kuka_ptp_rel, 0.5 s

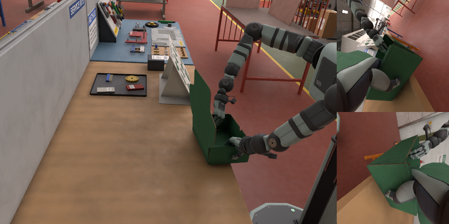R joints 104 34 35 100 0 -3 -127, 520 -117 26, 44 -1 -90, -5 100 -3, 3, tips 12 28 104, 17 43 105, 2 45 105, -10 46 101. L joints 110 35 20 102 -20 -10 -109, 487 123 41, 25 -17 -95, -11 97 -21, 11, tips 13 -31 102, 18 -54 105, 3 -55 105, -10 -56 101. Torso joints 785. Base. Camera 829 1033 747, -8 -87 -49, -100 5 7

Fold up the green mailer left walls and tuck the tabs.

R: PTP_REL {A1 0.00, A2 0.05, A3 -0.02, A4 0.02, A5 -0.03, A6 -0.01, A7 -0.04}
R: GRIP(0.0)
R: SET_middle({middle_x 0.5, middle_y -1.0, middle_z -0.7})
L: PTP_REL {A1 -3.46, A2 3.26, A3 0.66, A4 -2.66, A5 -5.63, A6 -4.97, A7 -2.27}
L: GRIP(0.3)
L: SET_thumb({thumb_x 1.2, thumb_y -8.8, thumb_z -3.3})
L: SET_index({index_x 0.0, index_y 6.5, index_z -2.5})
L: SET_middle({middle_x 0.9, middle_y 5.5, middle_z -1.5})
L: SET_ring({ring_x -0.1, ring_y 1.5, ring_z 0.6})
